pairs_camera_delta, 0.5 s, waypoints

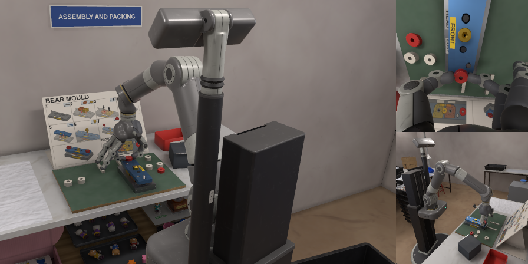R -283 111 1649, -6 92 38, -85 15 -51, 24, tips 0 -27 157, 30 114 165, 0 21 159, -30 114 165. Base. Camera 812, 6 -92 -38

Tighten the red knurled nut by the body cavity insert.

position x=+0 y=-1 z=+1 rotation rx=-3.9 ry=+56.8 rz=+23.4 grip=-15 thumb thumb_x=+0 thumb_y=+6 thumb_z=-2 index index_x=+0 index_y=-15 index_z=+10 middle middle_x=+0 middle_y=-9 middle_z=-4 ring ring_x=+0 ring_y=-15 ring_z=+10 | base forward=+0 left=+0 turn_left=+0.0
